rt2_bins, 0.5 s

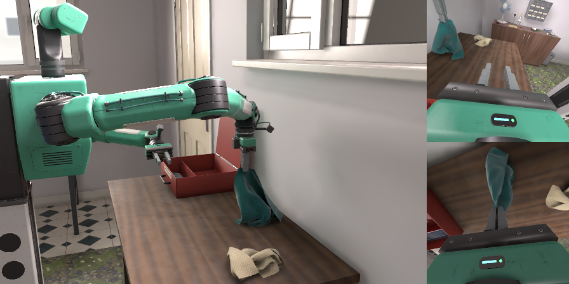R 674 -113 204, 0 0 -100, -12 -99 0, 2. L 426 135 187, 1 -98 -21, -100 -1 0, 31. Base. Camera 130 -1332 618, 32 92 -23, 94 -33 -2

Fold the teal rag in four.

0 91 135 186 127 128 202 255 128 128 128 128 128 128 184 128 128 128
